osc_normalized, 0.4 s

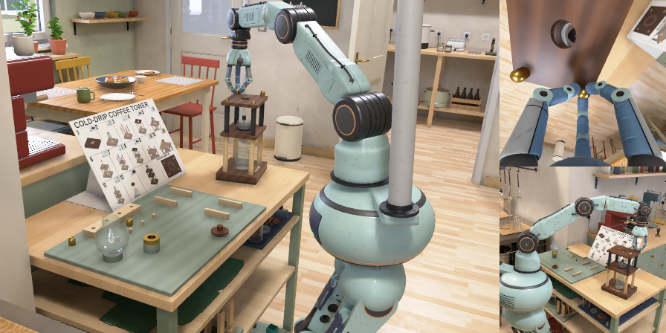R 341 -561 307, 0 0 -100, 91 -41 0, 11, tips 0 -12 145, 12 6 145, -12 7 145. Base. Camera 262 1290 657, 1 -94 -33, -100 -3 4

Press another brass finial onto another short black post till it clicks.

[0.000, 0.000, 0.000, 0.000, 0.000, 0.000, 0.69, 0.000, -0.162, 0.070, 0.187, 0.105, 0.113, -0.184, 0.109, 0.110, 0.000, 0.000, 0.000]
